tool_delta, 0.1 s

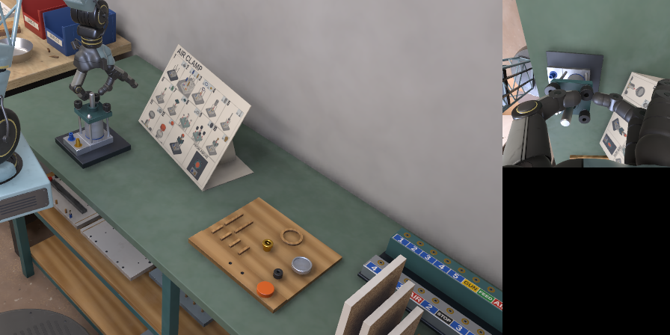R -386 1022 1620, 0 100 0, 72 0 70, 18, tips 0 -21 158, 30 122 160, 0 21 160, -30 124 157. Camera 1187, 6 61 79, 100 -10 0

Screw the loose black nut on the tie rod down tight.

R500500500500500543484t500501498i500500499m500494497r500497503
